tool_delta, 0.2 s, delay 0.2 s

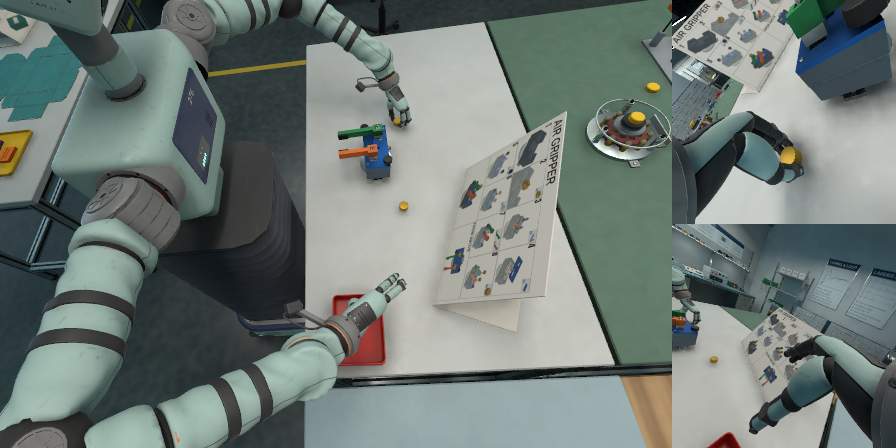R -2 628 178, 12 85 51, 87 -34 36, 81, tips 13 -10 103, 18 89 104, 3 90 105. L 101 838 790, 1 100 0, -67 0 74, 22, tips 13 -20 105, 17 -55 106, 3 -54 106. Base. Camera 1714, -10 88 46, 99 12 0

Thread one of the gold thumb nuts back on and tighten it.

R500500500 L500500495500500500483t501486497i500505498m500504498 B500500500
